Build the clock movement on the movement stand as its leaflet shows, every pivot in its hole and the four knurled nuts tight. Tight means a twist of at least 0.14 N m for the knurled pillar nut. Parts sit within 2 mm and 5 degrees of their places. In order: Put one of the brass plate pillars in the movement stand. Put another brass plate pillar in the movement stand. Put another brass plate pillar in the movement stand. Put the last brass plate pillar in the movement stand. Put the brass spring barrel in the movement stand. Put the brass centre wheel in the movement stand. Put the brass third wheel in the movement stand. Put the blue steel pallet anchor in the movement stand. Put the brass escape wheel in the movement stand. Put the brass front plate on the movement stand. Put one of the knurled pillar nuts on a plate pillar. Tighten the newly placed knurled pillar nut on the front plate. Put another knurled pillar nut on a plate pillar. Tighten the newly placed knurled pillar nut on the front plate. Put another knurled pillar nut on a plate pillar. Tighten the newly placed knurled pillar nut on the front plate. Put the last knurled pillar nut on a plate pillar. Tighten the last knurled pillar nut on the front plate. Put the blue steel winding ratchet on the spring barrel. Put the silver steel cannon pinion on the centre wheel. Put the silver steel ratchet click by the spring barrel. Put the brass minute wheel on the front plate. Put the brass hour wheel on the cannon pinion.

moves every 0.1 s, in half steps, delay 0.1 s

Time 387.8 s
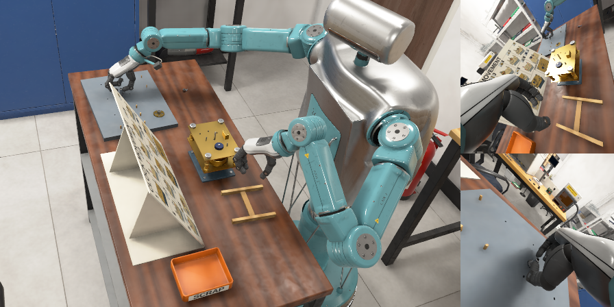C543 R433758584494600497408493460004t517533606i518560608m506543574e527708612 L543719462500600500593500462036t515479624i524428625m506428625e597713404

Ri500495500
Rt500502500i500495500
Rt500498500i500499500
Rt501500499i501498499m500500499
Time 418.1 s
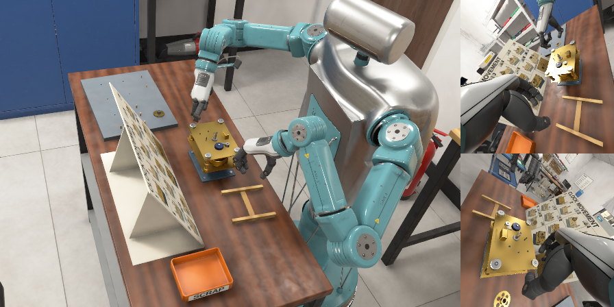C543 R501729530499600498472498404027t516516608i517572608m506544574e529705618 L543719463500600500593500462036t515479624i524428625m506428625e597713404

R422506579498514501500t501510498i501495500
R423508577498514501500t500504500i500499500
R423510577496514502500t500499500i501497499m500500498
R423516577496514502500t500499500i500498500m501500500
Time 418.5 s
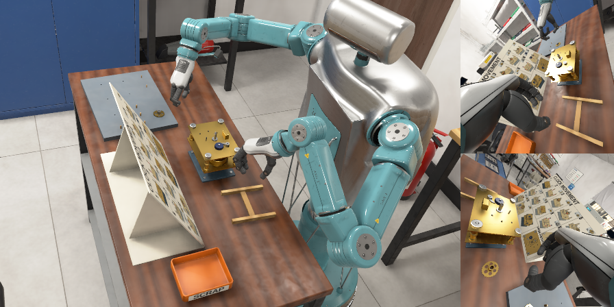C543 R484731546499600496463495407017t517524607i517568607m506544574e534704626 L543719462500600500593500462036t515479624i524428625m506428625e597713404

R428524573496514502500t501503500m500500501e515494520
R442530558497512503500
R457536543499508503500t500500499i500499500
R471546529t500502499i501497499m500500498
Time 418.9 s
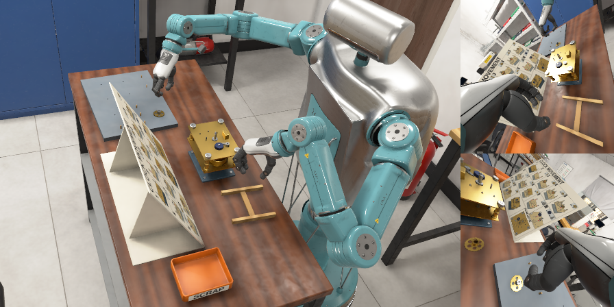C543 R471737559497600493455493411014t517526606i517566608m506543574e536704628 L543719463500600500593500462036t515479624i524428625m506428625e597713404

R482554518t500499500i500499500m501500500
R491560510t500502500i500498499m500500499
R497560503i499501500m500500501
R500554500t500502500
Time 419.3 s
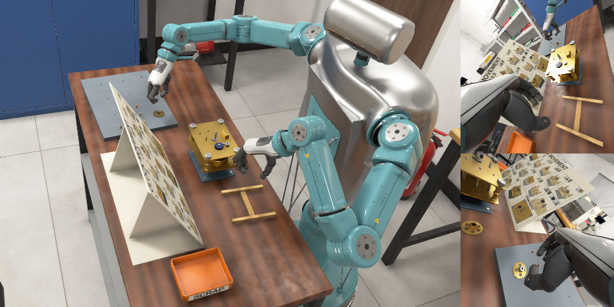C543 R469749562497600493455493411012t517527606i518565607m506543573e537708628 L543719463500600500593500462036t515479624i524428625m506428625e597713404

R502542499
R502522499
hold
hold
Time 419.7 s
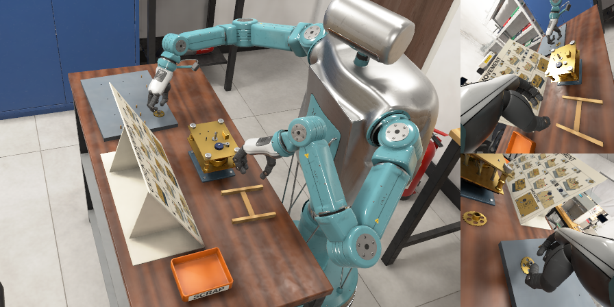C543 R469755562497600494455493411011t517528606i517566607m506543574e538710627 L543719463500600500593500462036t515479624i524428625m506428625e597713404

R497510499
R497520499
R498526501
R500522500
R499514498
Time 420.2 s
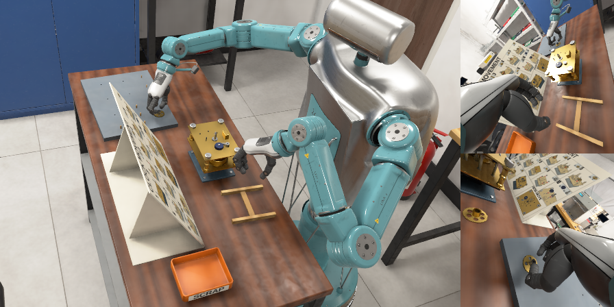C543 R469759562497600494455493411011t517528606i517566607m506543574e538712626 L543719463500600500593500462036t515479624i524428625m506428625e597713404

hold
hold
Rt500502500i500498500
Rt500505500i500496500
Ri500496500
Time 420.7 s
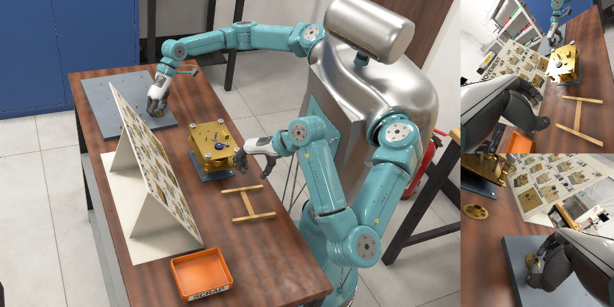C543 R469760561497600494455493411009t517530606i518564607m506543574e538712626 L543719463500600500593500462036t515479624i524428625m506428625e597713404

Ri500495500
Ri500495500
Rt500502500i500495500
Ri500495500
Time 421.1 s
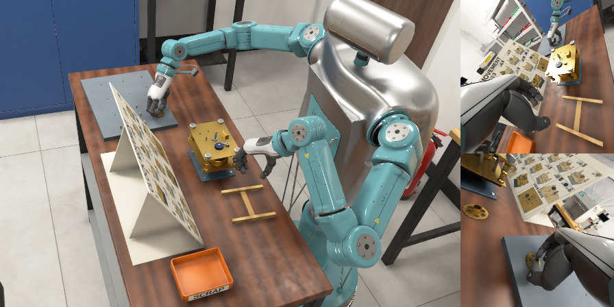C543 R469760561497600494455493411003t517533606i518558608m506543574e538712626 L543719463500600500593500462036t515479624i524428625m506428625e597713404

Rt500503500i500495500
Rt500499499i500499499
Rt501501498i501498498m500500498
Rt501503498i501497497m500500497
Rm500500497
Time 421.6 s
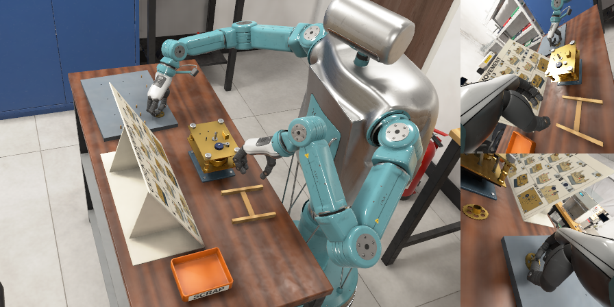C543 R469760561497600494455493411001t517534605i519556607m506543573e538712626 L543719463500600500593500462036t515479624i524428625m506428625e597713404

Rt500504499i500497499m500500497
Rm500500497
Ri500496499m500500497
R500498500m500500497
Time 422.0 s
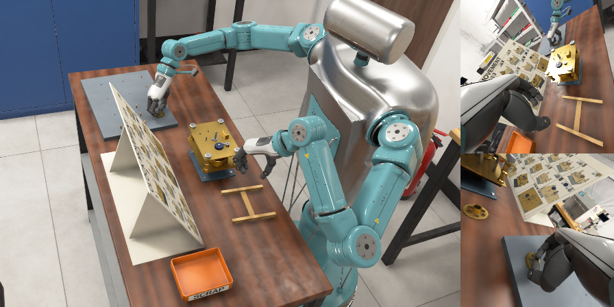C543 R469760561497600494455493411000t517535606i519556607m506544569e538712626 L543719463500600500593500462036t515479624i524428625m506428625e597713404

R500492500m500500497
R500484500t500502499i500498499m500500497
R500480500m500501499
R500480500m500500501
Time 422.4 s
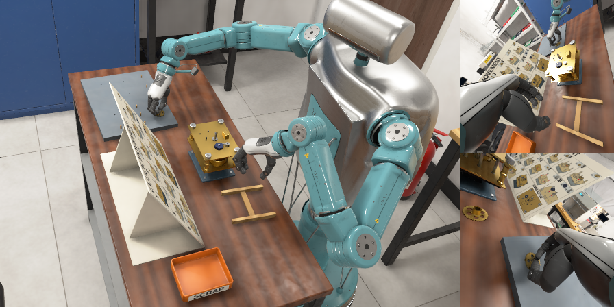C543 R469758561497600494455493411000t517535606i519556608m506544565e538711627 L543719463500600500593500462036t515479624i524428625m506428625e597713404

R500486500
hold
hold
hold
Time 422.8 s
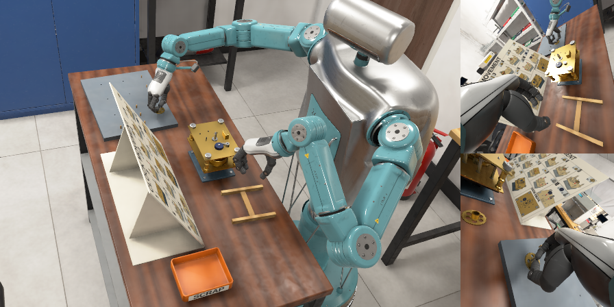C543 R469755561497600494455493411000t517535606i519556608m506544567e538711627 L543719463500600500593500462036t515479624i524428625m506428625e597713404

R500486500
R503466497
R513442484
R525428466
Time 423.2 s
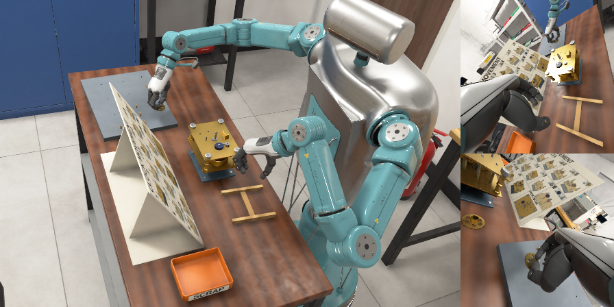C543 R470749560497600494455493411000t517535606i519556608m506544567e537708627 L543719463500600500593500462036t515479624i524428625m506428625e597713404

R541432447
R554446430499500498500e489484494
R561460421i501497499e487490488
R561470417497500499500t501503499
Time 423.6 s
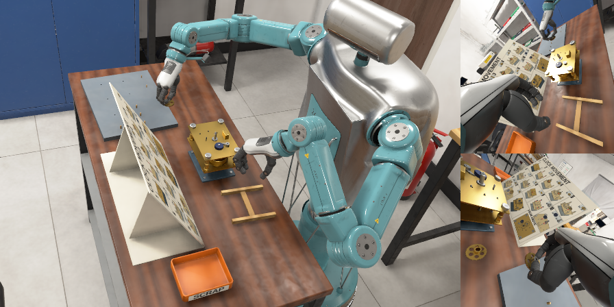C543 R482736544497600493455493411000t517535606i519556608m506544567e535705626 L543719463500600500593499462036t515479624i524428625m506428625e597713404

R563476416i501496498m500501499
R565478415m500501498
R565480415497498499500t500504499
R563480416i500495498m500501498
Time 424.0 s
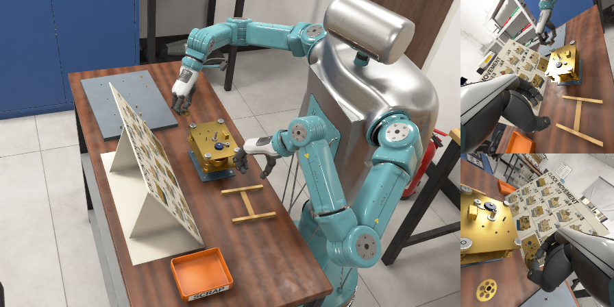C543 R496731526498600492455492411000t518535606i519556608m506545565e530707619 L543719463500600500593499462036t515479624i524428625m506428625e597713404

R562482419
R561486421497500499500
R551498434
R537510453
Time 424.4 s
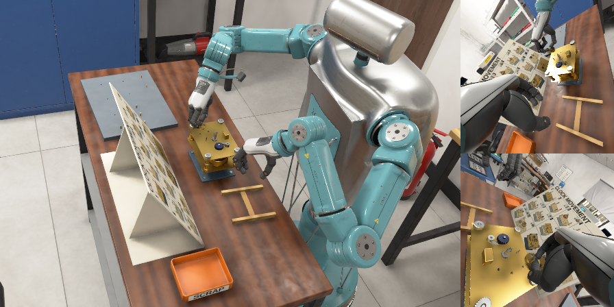C543 R507730511498600491455491411001t517535607i519555608m506545564e525709606 L543719462500600500593500462036t515479624i524428625m506428625e597713404

R521520472t501504498i501497498m500500499
R511526485t501503499i501498499m500499500e499508492
R504518494m500499502
Ri500498499m500499503
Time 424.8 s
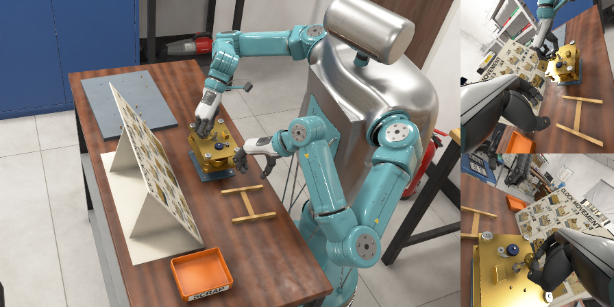C543 R510734508498600491455491411000t518535607i519556608m506544564e524711604 L543719462500600500593499462036t515479624i524428625m506428625e597713404

Rm500500503
hold
hold
hold
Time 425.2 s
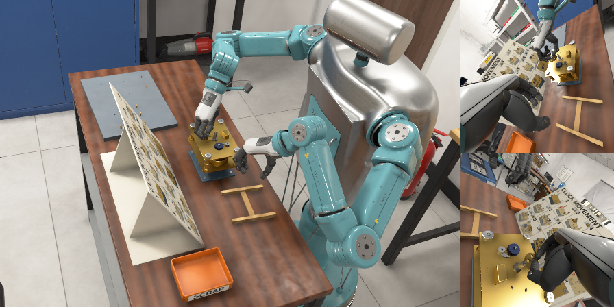C543 R509734508498600491455491411000t518535607i519556608m506544567e524711604 L543719463500600500593500462036t515479624i524428625m506428625e597713404

hold
R501502502
R501504502
hold
hold
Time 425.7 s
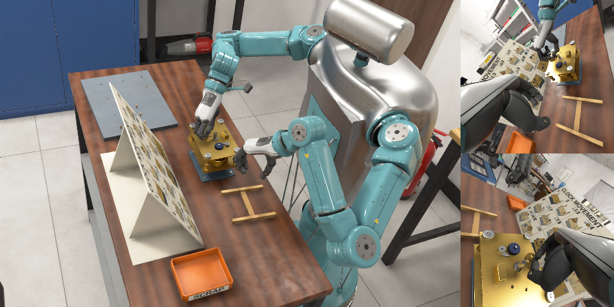C543 R510734509498600491455491411000t518535607i519556608m506544567e524711604 L543719463500600500593500462036t515479624i524428625m506428625e597713404

hold
R500504500
R498508501
R498512501501500497500
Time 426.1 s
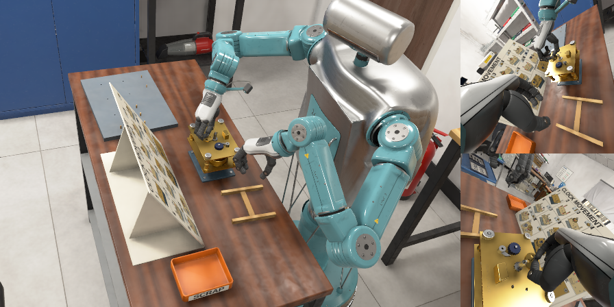C543 R509735509498600491455491411000t518535607i519556608m506544567e525711604 L543719463500600500593500462036t515479624i524428625m506428625e597713404

R500512500
R500510500500500496500
R500508500502500495500
R500506500
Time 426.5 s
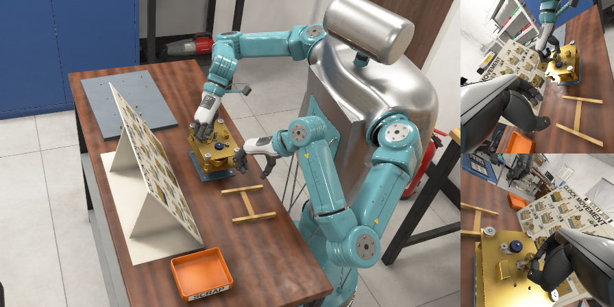C543 R509737509501600491455493411000t518535607i519556608m506544567e525712604 L543719462500600500593500462036t515479624i524428625m506428625e597713404

hold
R500500500
hold
Rt500501499m500500501
Rt500501500i500499500
Rt500499500i500501500m500500499
Rt500499500m500500499
Rt500498500i500502500
Rt500497501i499503500
Rt500494501i499507499m500500502
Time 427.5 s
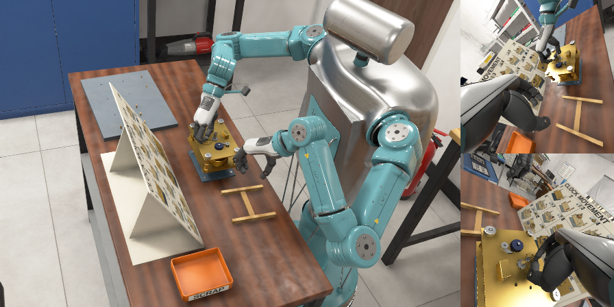C543 R509738509502600492455494411004t518532607i518558609m507544566e525712604 L543719463500600500593500462036t515479624i524428625m506428625e597713404

Rt500495499i499508499m500499503
Rt500497499m500499505
Rm500500505
Rm500500504
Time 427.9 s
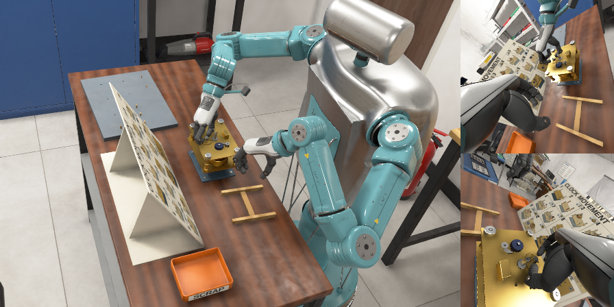C543 R509738509502600492455494411012t518527606i517566608m507544572e525712604 L543719463500600500593500462036t515479624i524428625m506428625e597713404

hold
hold
R498488505m500500501
R496474517
R489472548501500502500
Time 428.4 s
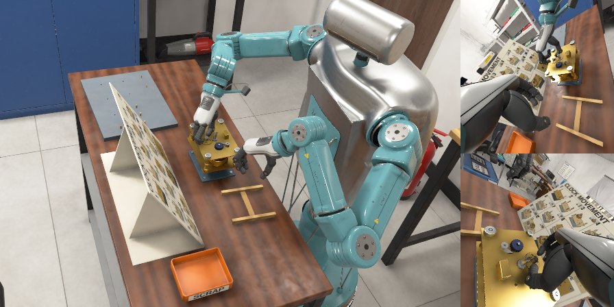C543 R509736510502600492455494411012t518527606i517566608m507543574e525711605 L543719462500600500593500462036t515479624i524428625m506428625e597713404

R484478576502500504500
R478488593502500504500
R477500598503500503500
R480516588503500503500
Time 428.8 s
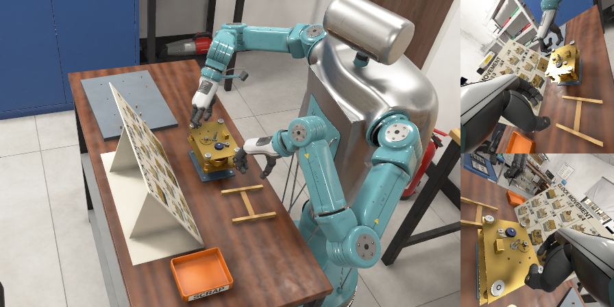C543 R505732528499600493455494411012t518527606i517566608m507543574e531707621 L543719463500600500593500462036t515479624i524428625m506428625e597713404

R485530573
R488542550501500502500
R491552532
R495558515
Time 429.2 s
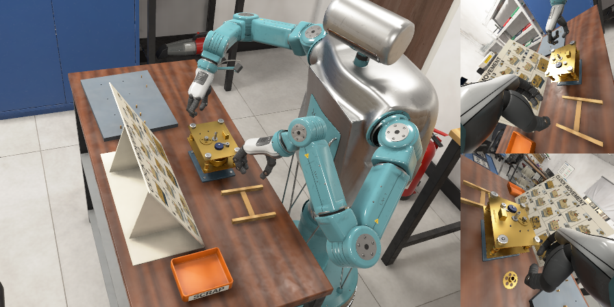C543 R502739539497600494456493411012t518527606i517566608m507543574e539706631 L543719463500600500593500462036t515479624i524428625m506428625e597713404

R499560507
R501560502
R500558500
R500550500
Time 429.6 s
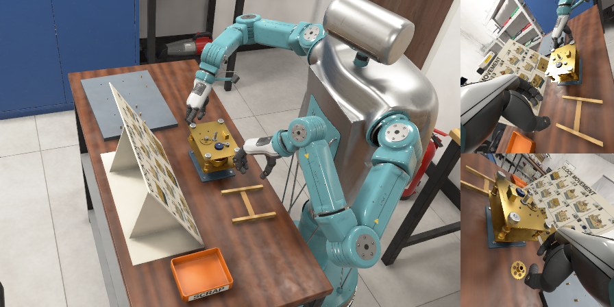C543 R502752541497600494455494411012t518527606i517566608m507543574e542710632 L543719463500600500593500462036t515479624i524428625m506428625e597713404

R500538500
R500520500
hold
hold
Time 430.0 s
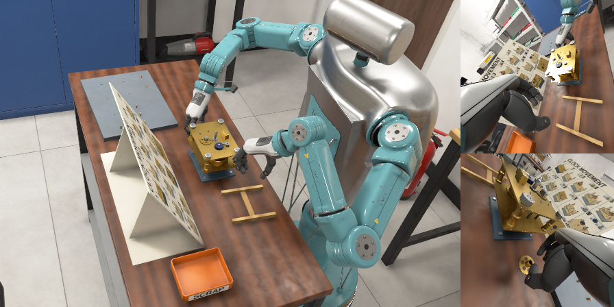C543 R502758541497600494455494411012t518527606i517566608m507543574e542712631 L543719463500600500593500462036t515479624i524428625m506428625e597713404

R501512497
R503522497e499502498
R501526497
R498522501
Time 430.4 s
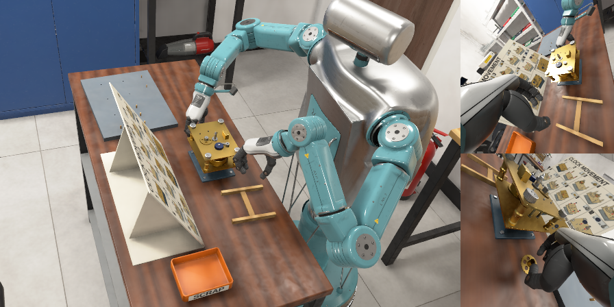C543 R502761540497600494455494411012t518527606i517566608m507543574e542712631 L543719463500600500593500462036t515479624i524428625m506428625e597713404

R500516500
hold
hold
Rt500503500i500497500
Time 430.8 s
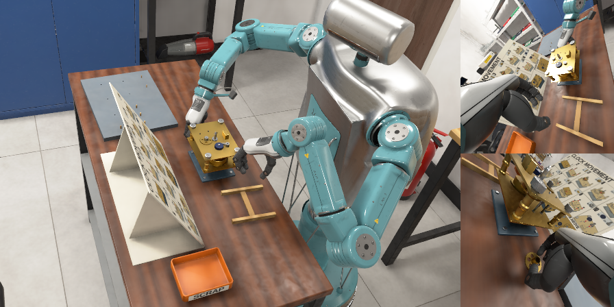C543 R502764540497600494455494411012t518527606i517566608m507543574e542713631 L543719463500600500593500462036t515479624i524428625m506428625e597713404

Rt500505500i501495500
hold
Ri501495500
Rt500502500i500495500
Ri500495500
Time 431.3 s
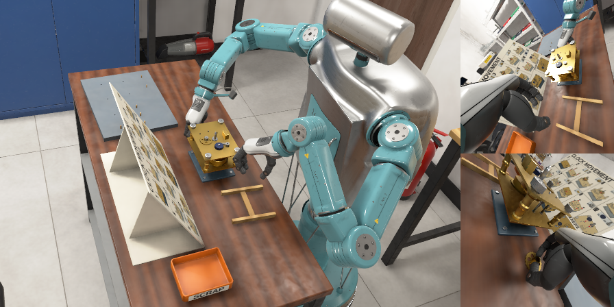C543 R502764540497600494455494411005t518532606i518560608m507543574e542713631 L543719463500600500593500462036t515479624i524428625m506428625e597713404

Rt500499500i500499500
Rt500500499i500499499m500500499
Rt501503498i501497498m500500497
hold
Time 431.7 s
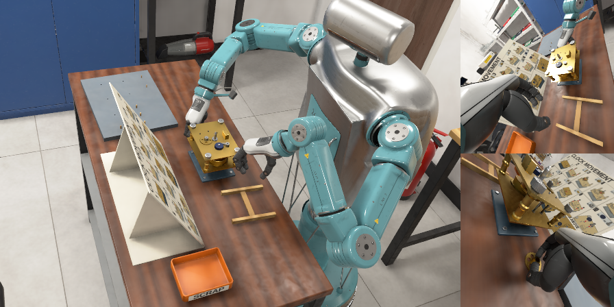C543 R502764540497600494455494411003t518533606i519558608m507543572e542713631 L543719463500600500593500462036t515479624i524428625m506428625e597713404

Rt500504498i501496498m500500497
Ri501495498m500500497
Rm500500497
Rt500502499i500496498m500500497
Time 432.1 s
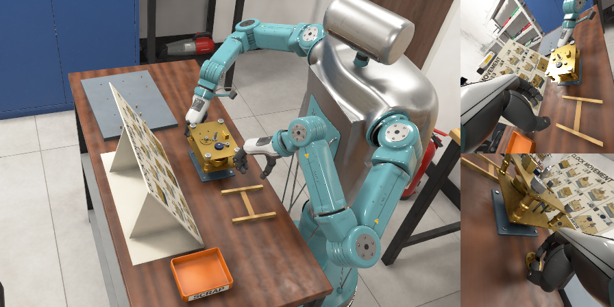C543 R502764540497600494455494411002t518534606i519558608m507543569e542713631 L543719463500600500593500462036t515479624i524428625m506428625e597713404

Rt500501500i500497499m500500497
R500498500m500501498
R500492500
R500486500m500500501
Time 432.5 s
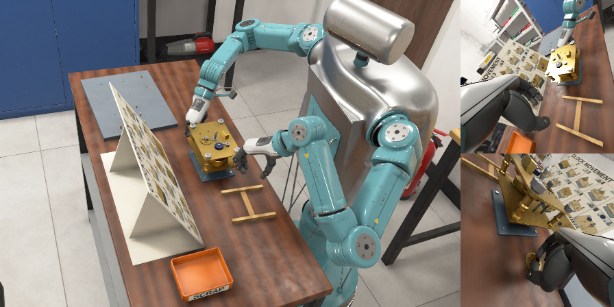C543 R502763540497600494455494411003t518533606i518558608m507544566e542713631 L543719463500600500593500462036t515479624i524428625m506428625e597713404

R500482500
R500484500
R500490500
hold
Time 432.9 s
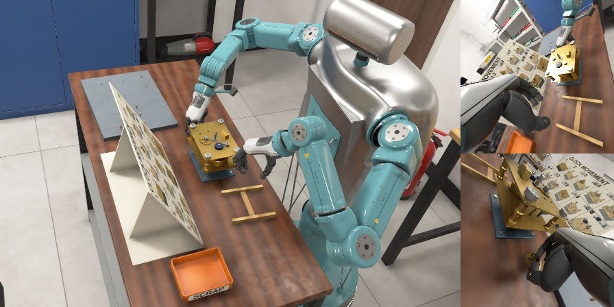C543 R502760541497600494455494411003t518533607i518558608m507544567e542712631 L543719463500600500593500462036t515479624i524428625m506428625e597713404

hold
hold
R500484500
R500466500
R500436500
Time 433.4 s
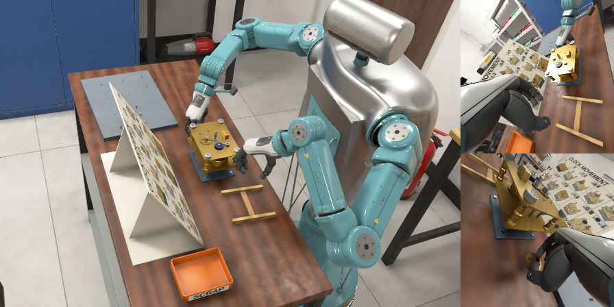C543 R502758541497600494455494411003t518533607i518558608m507544567e542711631 L543719463500600500593500462036t515479624i524428625m506428625e597713404

R501414497
R507402486
R514406471
R526422446501496497500
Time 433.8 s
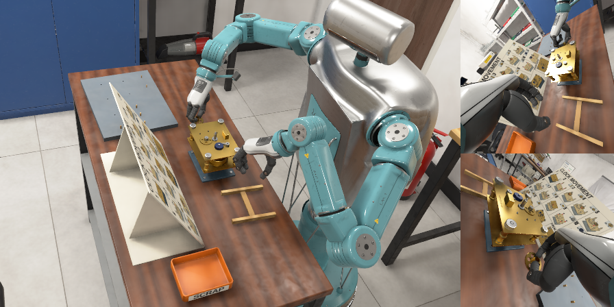C543 R503740539497600494455494411003t518533607i518558608m507544567e538706629 L543719463500600500593500462036t515479624i524428625m506428625e597713404

R535440427501492497500
R542458413500492500500
R543470411500492500500e452500420
R537486422499492498500
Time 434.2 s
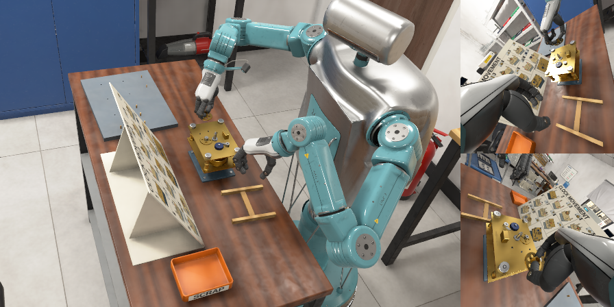C543 R512728521498600495460494408003t518533607i518558608m507544567e527706613 L543719462500600500593499462036t515479624i524428625m506428625e597713404

R529500438499494498500
R518514460
R511520478498498501500
R505516491
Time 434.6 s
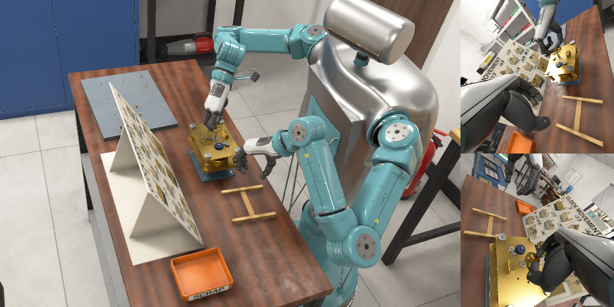C543 R516729512499600495463495407003t518533607i518558608m507544567e524708605 L543719462500600500593499462036t515479624i524428625m506428625e597713404

hold
hold
hold
R502502499
hold
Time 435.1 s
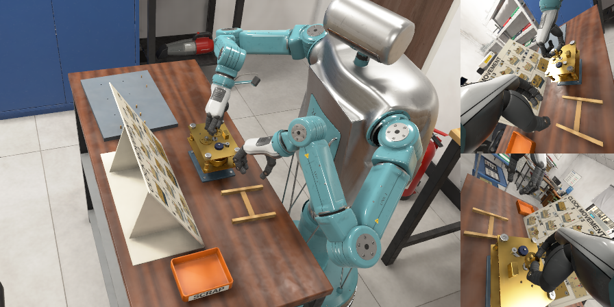C543 R516730511499600494463494407003t518533607i518558608m507544567e524709605 L543719463500600500593500462036t515479624i524428625m506428625e597713404

hold
hold
R501500502
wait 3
R498502501
hold
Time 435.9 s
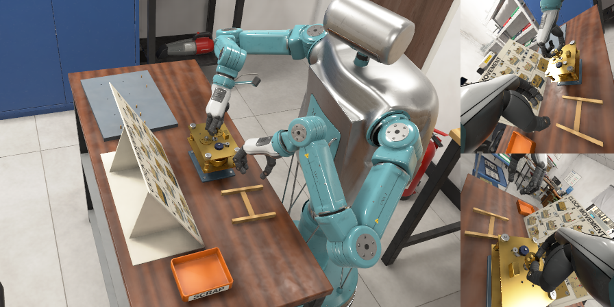C543 R517731511499600494463494407003t518533607i518558608m507544567e524709605 L543719462500600500593500462036t515479624i524428625m506428625e597713404

hold
hold
R499498498
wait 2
R502500499
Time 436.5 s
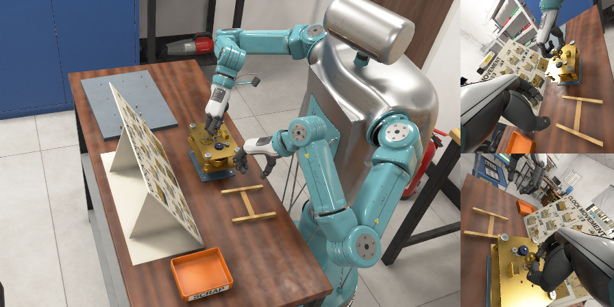C543 R517731511499600494463494407003t518533607i518558608m507544567e524709605 L543719463500600500593500462036t515479624i524428625m506428625e597713404

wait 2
R500504500
R500506500
R498508501
R498510501
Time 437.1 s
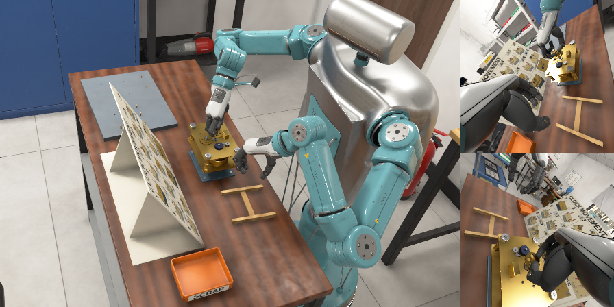C543 R517731511499600494463494407003t518533606i518558608m507544567e524709605 L543719463500600500593500462036t515479624i524428625m506428625e597713404

R500512500502500499500
R500510500
R500504500502500499500
hold
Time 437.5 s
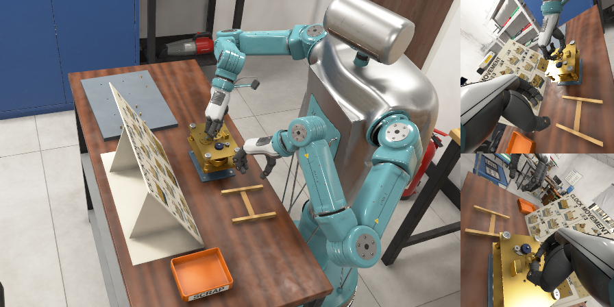C543 R517733511499600495463495407003t518533606i518558608m507544567e524710605 L543719462500600500593500462036t515479624i524428625m506428625e597713404

Rt499502499
hold
R500500500
R500506500497500499500m500500499
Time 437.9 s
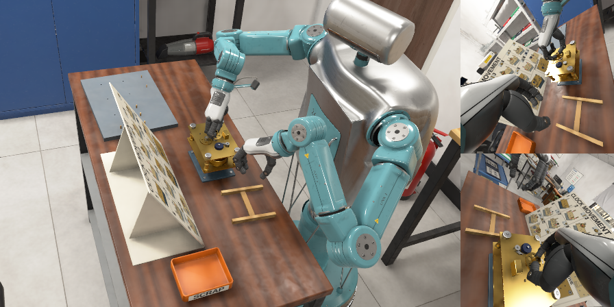C543 R517733511500600495463495407002t517533606i518558608m507544567e524710605 L543719463500600500593500462036t515479624i524428625m506428625e597713404

R500514500494500496500i501496498
R501516502493500494500
R501516502494500496500
R500510500495500498500m500501499
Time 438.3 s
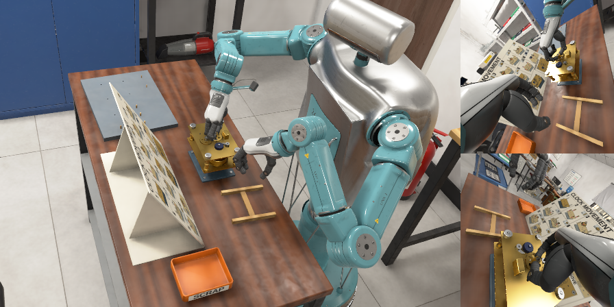C543 R517736511503600491463493407002t517533606i519558608m507544566e526712607 L543719463500600500593500462036t515479624i524428625m506428625e597713404

hold
hold
Rt500502499i500497499
Rt500501500i500499500
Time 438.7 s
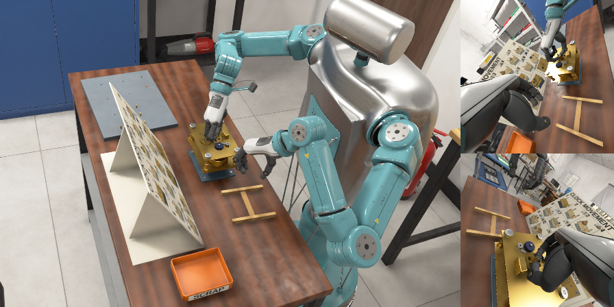C543 R517737511503599490463492407003t517533606i519558608m507545566e527713608 L543719462500600500593500462036t515479624i524428625m506428625e597713404

Rt500499500i500501500
Rt500498500i500501500
Rt500497500i500502499
Rt500497501i500503500
Rt500495501i500507500m500499502
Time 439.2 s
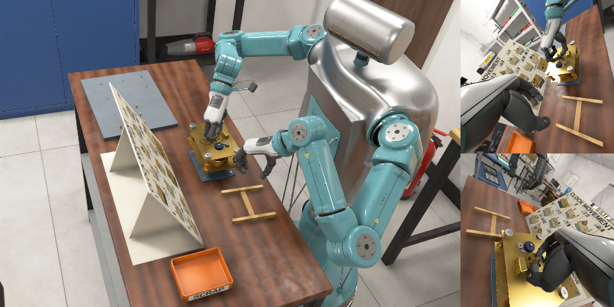C543 R517737511503599490463492407008t517530607i519561608m507545566e527713608 L543719463500600500593500462036t515479624i524428625m506428625e597713404

Rt500497500i499506500m500499505
Rt500498499m500500506
Rm500500505
Rm500500504
